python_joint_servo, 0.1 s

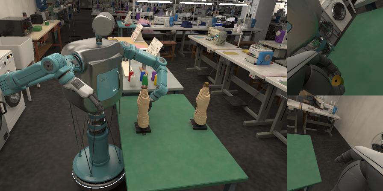R joints 140 95 -105 114 -81 76 -151, 418 -401 423, 0 31 -95, 100 0 0, 96, tips 15 -11 123, 21 103 125, 4 104 125. L joints 67 46 -91 102 101 -80 -105, 316 193 69, 0 0 -100, 92 40 0, 20, tips 16 -31 123, 24 -66 125, 6 -67 125. Torso joints 298. Base. Camera 1009 -907 866, -48 75 -46, 83 56 4
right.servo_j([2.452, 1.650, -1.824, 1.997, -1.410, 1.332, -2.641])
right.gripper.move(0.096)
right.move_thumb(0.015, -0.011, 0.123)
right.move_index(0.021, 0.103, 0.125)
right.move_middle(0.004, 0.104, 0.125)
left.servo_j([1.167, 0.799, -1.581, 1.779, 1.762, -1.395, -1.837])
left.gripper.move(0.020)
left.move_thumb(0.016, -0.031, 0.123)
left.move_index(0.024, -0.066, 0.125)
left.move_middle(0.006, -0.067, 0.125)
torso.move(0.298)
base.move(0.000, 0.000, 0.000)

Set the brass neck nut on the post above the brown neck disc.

right.move_thumb(0.015, -0.012, 0.124)
right.move_index(0.021, 0.105, 0.125)
right.move_middle(0.004, 0.105, 0.125)
left.servo_j([1.219, 0.856, -1.532, 1.869, 1.822, -1.423, -1.721])
left.gripper.move(0.005)
left.move_thumb(0.017, -0.049, 0.117)
left.move_index(0.022, -0.058, 0.123)
left.move_middle(0.006, -0.057, 0.121)
